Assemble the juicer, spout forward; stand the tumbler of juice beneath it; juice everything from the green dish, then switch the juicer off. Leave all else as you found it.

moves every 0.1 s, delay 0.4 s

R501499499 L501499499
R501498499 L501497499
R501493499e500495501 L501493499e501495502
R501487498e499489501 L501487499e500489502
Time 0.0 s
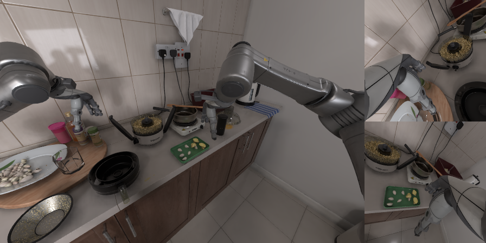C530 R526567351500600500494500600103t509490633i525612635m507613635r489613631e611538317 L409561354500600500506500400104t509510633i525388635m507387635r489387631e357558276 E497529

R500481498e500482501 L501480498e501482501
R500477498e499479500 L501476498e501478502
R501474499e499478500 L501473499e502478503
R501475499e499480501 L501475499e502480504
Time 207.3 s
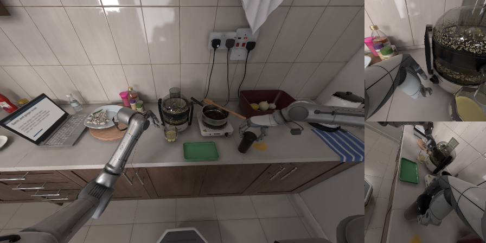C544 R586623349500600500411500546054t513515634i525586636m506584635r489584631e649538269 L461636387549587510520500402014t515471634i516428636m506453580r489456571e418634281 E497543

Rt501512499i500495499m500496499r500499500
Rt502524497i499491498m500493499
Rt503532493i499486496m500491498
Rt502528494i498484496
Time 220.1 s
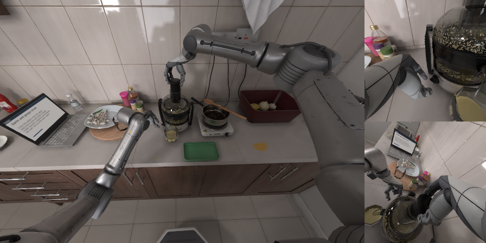C544 R490574399498600502411497546052t513515634i526583636m507585636r489577631e581533331 L461637386549587510520500402014t515471634i516428636m506453580r489456571e418634281 E497543

Rt500501500
Rt500502500
hold
hold
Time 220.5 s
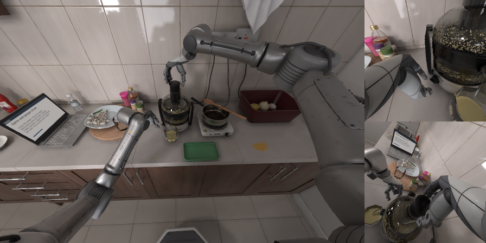C544 R490574399498600502411497546070t511507634i525593636m507593636r489592631e581533331 L461637386549587510520500402014t515471634i516428636m506453580r489456571e418634281 E497543

hold
R500488498499500499500
R502477497498500498500
R512478489
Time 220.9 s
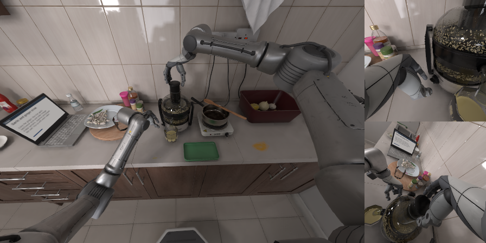C544 R490574399498600502411497546068t512509634i524593636m506593636r489593631e581532331 L461637386549587510520500402014t515471634i516428636m506453580r489456571e418634281 E497543

R522489480499500499500e522492492
R522500482
R515507488
R506507495
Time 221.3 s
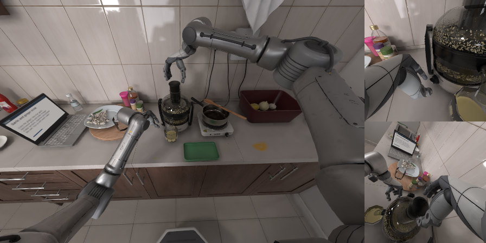C544 R491568398499600500411499546068t512509634i524593636m506593636r489593631e580530331 L461637386549587510520500402014t515471634i516428636m506453580r489456571e418634280 E497543

R500503498
hold
R500499498
hold
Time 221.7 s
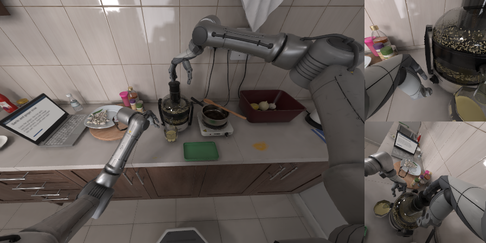C544 R498569393500600500411500546068t512509634i524593636m506593636r489593631e589528328 L461636386549587510520500402014t515471634i516428636m506453580r489456571e418634281 E497543

R501501498
R500503498
R500504498
R500503498
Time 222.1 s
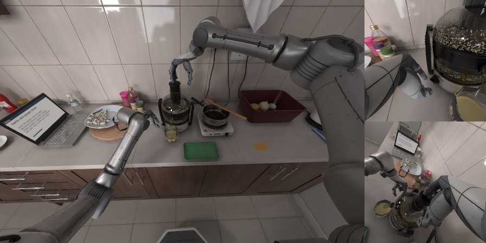C544 R499569392500600500411500546068t512509634i524593636m506593636r489593631e590529327 L461636386549587510520500402014t515471634i516428636m506453580r489456571e418634281 E497543

R500502498
R501503498
hold
hold
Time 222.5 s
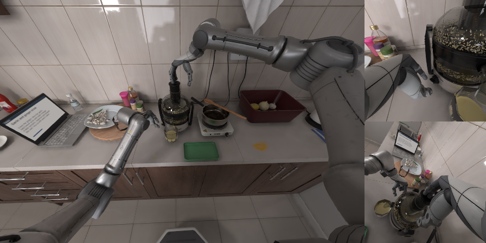C544 R498570392500600500411500546068t512509634i524593636m506593635r489593631e590529328 L461636386549587510520500402014t515471634i516428636m506453580r489456571e418634281 E497543

R500502499
hold
Rm501500501
hold
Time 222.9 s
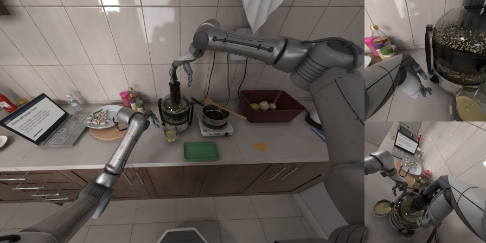C544 R498570393500600501411499546068t512509634i524593636m506593635r489593631e591530328 L461636386549587510520500402014t515471634i516428636m506453580r489456571e418634281 E497543

hold
hold
hold
R500497499
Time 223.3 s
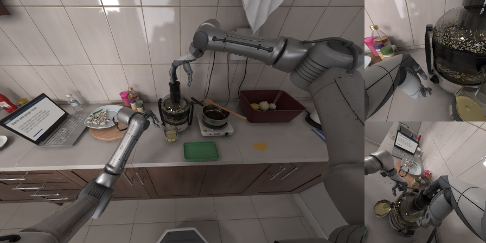C544 R498570393499600501411499546067t512509634i524593636m506593635r489593631e590530328 L461636386549587510520500402014t515471634i516428636m506453580r489456571e418634281 E497543

R500493499
hold
R500496498
Rm499500499
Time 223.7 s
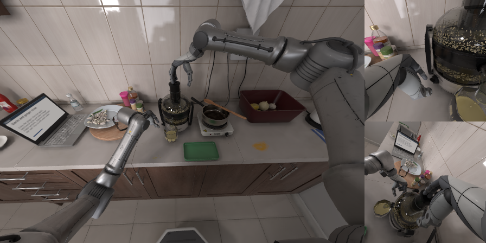C544 R498570393500600501411499546067t512509634i524593636m507592635r489593631e590530328 L461636386549587510520500402014t515471634i516428636m506453580r489456571e418634281 E497543

hold
hold
hold
hold
